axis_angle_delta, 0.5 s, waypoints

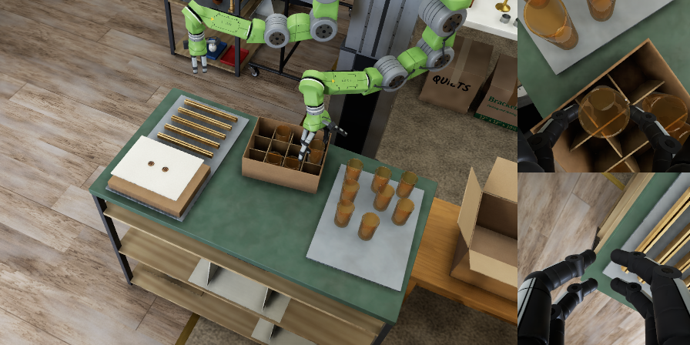R 268 -616 148, 0 0 -100, 81 59 0, 15, tips 19 -15 146, 18 15 147, -18 15 146, -18 -15 147. L 443 -33 144, 17 29 -94, 86 -51 0, 126, tips 18 98 131, 18 -104 128, -18 -33 148, -18 35 148. Base. Camera 1588 208 1482, -56 -23 -79, -42 91 3

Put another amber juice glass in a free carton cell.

right position: 0.0 0.0 0.0; gripper: 1.5; thumb: 0.0 0.0 0.0; index: 0.0 0.0 0.0; middle: 0.0 0.1 0.0; ring: 0.0 0.0 0.0
left position: -0.1 -0.1 -3.8; rotation: -0.76 -0.62 -0.19 0.2; thumb: 0.0 0.0 0.0; middle: 0.0 1.6 -0.3; ring: 0.0 -1.5 -0.2
base: 0.0 0.0 0.0
